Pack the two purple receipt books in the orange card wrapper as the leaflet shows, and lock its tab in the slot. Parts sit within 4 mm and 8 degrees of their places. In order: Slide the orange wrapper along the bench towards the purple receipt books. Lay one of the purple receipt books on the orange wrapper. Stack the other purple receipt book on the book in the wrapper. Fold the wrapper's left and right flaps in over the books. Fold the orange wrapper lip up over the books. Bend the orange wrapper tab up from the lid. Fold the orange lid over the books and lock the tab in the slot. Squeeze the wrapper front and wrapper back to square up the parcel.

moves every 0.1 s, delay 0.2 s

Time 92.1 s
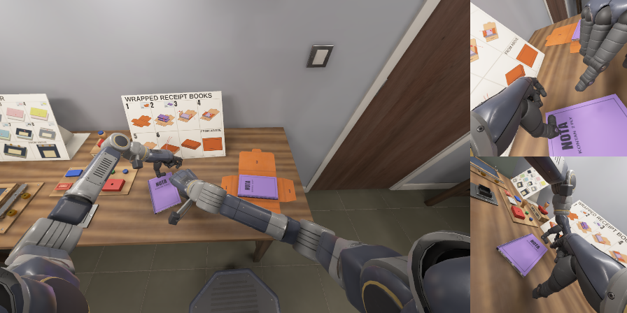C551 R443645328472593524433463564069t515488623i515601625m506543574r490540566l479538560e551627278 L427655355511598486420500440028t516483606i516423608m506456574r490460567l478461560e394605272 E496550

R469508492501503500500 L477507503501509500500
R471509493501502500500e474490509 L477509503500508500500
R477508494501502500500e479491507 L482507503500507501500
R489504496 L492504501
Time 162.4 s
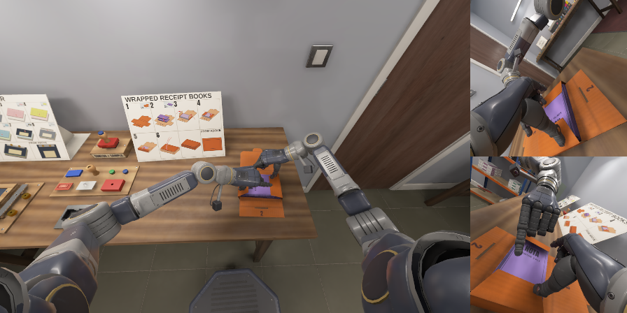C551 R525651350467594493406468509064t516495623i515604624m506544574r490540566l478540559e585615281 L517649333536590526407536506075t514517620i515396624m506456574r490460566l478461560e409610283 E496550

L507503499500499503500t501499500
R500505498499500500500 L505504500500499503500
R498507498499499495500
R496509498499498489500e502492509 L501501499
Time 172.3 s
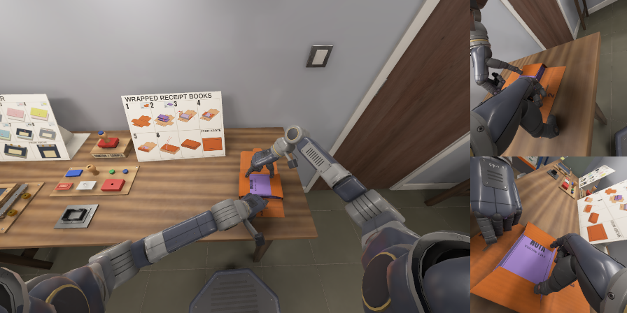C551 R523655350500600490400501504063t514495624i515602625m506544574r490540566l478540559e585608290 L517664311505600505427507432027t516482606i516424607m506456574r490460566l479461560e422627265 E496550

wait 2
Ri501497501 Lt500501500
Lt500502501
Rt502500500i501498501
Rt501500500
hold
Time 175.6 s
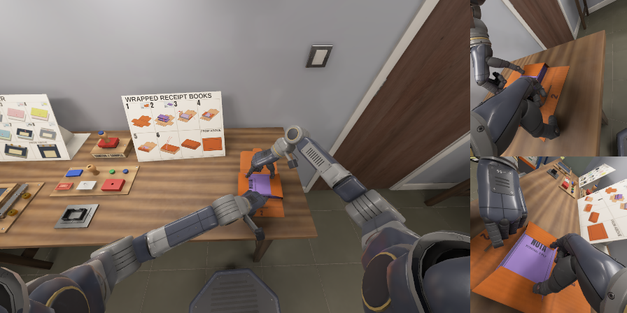C551 R524655350501599490400501505063t517495624i515601625m506544574r490540566l478540559e585608290 L517664314504600504427506432029t517484607i516424607m506456574r490460566l479461560e422626268 E496550

L500491504502500498500t498498499
Ri500503499 L500489505503500497500
L500485507503500497500t497497499
Ri501504499 L500483510503500498500
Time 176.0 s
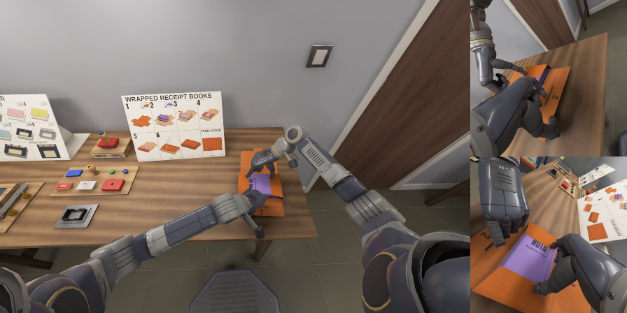C551 R524655350501599490400501505062t516495624i515600625m506544574r490540566l478540559e585608290 L517662315506600505427508432030t517485607i516424607m506456574r490460566l479461560e422626268 E496550

L500482512503500498500
L500483515503500497500t497497498
R500504498t502501500 L500486517502500497500t497497498
Rt503501501 L501489519502500497500e497491514
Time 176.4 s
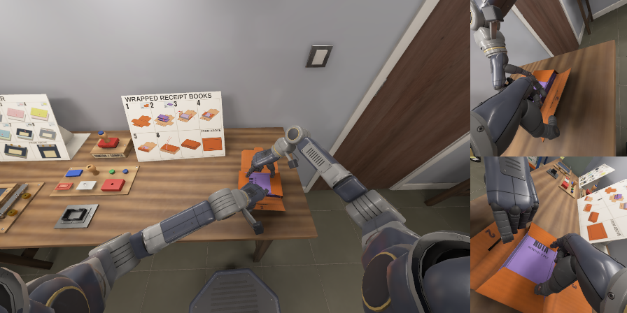C551 R524655350501600490400501505064t513495623i515603625m506544574r490540566l478540559e585608290 L517655319509599509427513433029t517484607i516424607m506456574r490460566l479461560e421625270 E496550

Rt504501500i501500500 L501493520503500497500t497497499
Ri501499500 L500497517503500498500
Rt505502500 L500498508
Lt500501500
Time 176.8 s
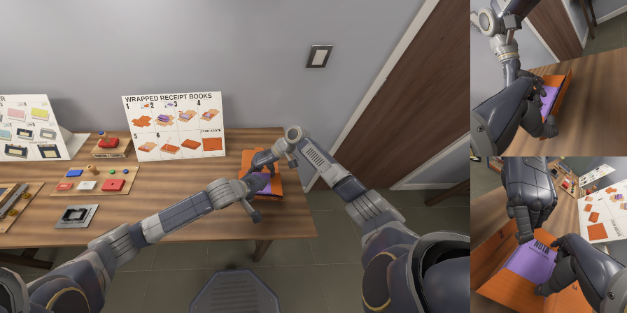C551 R524655350501600490400501504066t513493623i515604624m506544574r490540566l478540559e585608290 L517650326513598512428518433026t515481606i516424607m506456574r490460566l479461560e420622275 E496550

Ri500498501
Lt501501500
Ri500497501 Lt501501500
hold
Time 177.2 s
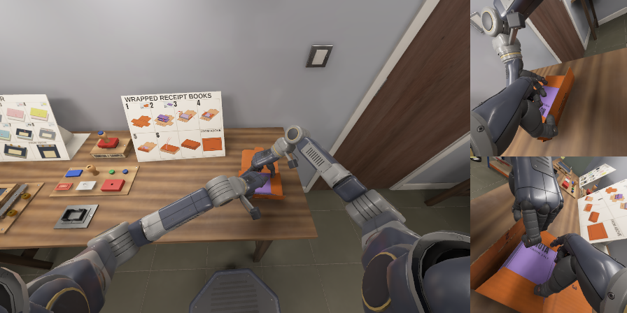C551 R524655350501600490400501504065t514494623i516604624m506544574r490540566l478540559e585608290 L517650328514598514428520433026t515481606i516424607m506456574r490460566l479461560e420622275 E496550

Ri499497501 L501499500501503500500t500508507i499493509
R500504498 L503497501504508499500t499516516i499484518
R501505498 L503496501506511499500t494525516i499477516
R501505499i500497501 L502496500507513500500t498526508i500479506
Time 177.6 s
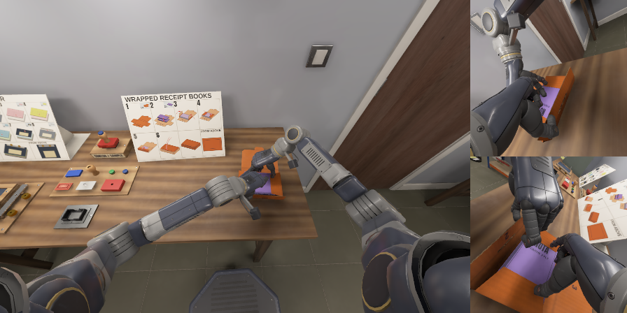C551 R524655350501600490400501504065t514494623i516603624m506544574r490540566l478540559e585608290 L518650328514598514427520435029t516483607i516422609m506456574r490460566l479461560e420621275 E496550

L502496499507513500500t497517500
L502496498506513499500t503508498
Ri499497501 L502496496505513499500
L502496495505514500500t502500500
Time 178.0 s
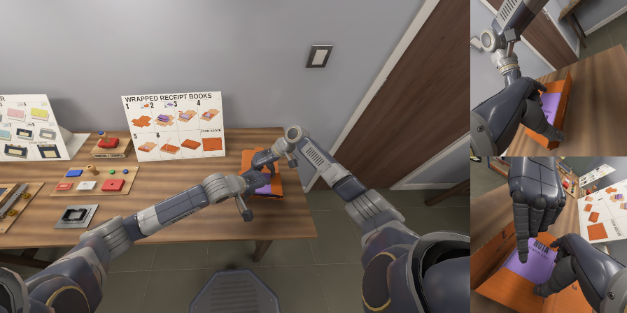C551 R524655350501600490400501504065t515494623i516603625m506544574r490540566l478540559e585608290 L519648328518596521417526451071t514513622i515396624m506456574r490460566l479461560e416618278 E496550

L502497494505514500500t501497501
R501506498 L502498495505514500500t501496501e489476519
L502500494505515500500t499495501
L502500493504515500500t498495501
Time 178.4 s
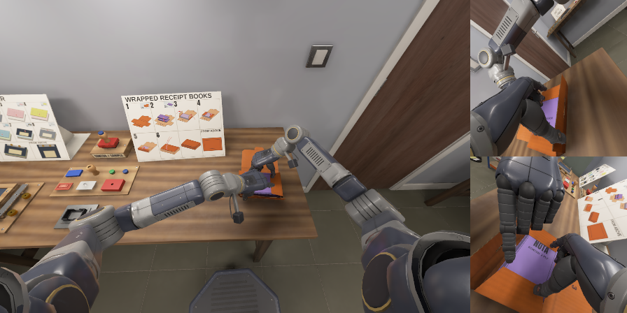C551 R524655350501600490400501504065t515494623i515602625m506544574r490540566l478540559e585608290 L520646327523594524409530471073t517515622i515396624m506456574r490460566l479461560e411611283 E496550

L502501493504514500500t498495501
L502501493505513500500t498495501
L502501493505512501500t499495501
Ri499497501 L502503494504510503500t499497500
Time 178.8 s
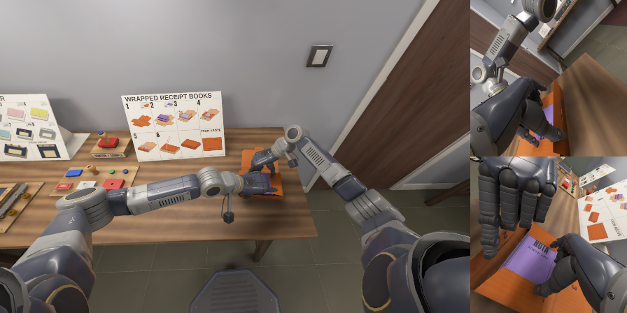C551 R524655350501600490400501504065t515494623i515602625m506544574r490540566l478540559e585608290 L521646324529593525405531494068t517510623i515396624m506456574r490460566l479461560e407600291 E496550

L502505494504508507500t499499500
L503507494505506512500
L504508496505503514500
L504508500504499512500
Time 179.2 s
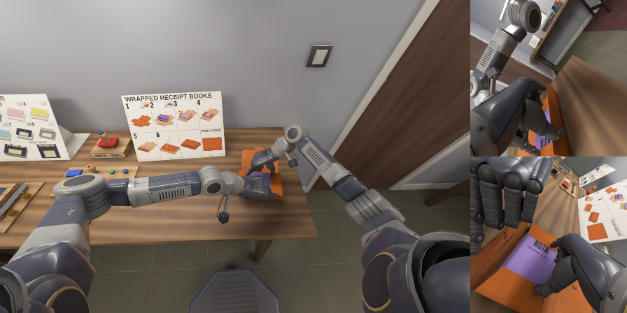C551 R524655350501600490400501504065t515494623i515602625m506544574r490540566l478540559e585608290 L522648322528592527404526510065t517506623i515396624m506456574r490460566l479461560e409593296 E496550

L504507502503496510500
L504506501502495510500e518499508
Ri498497501 L503503504500496508500t498500500e516494509
L502499510497498504500
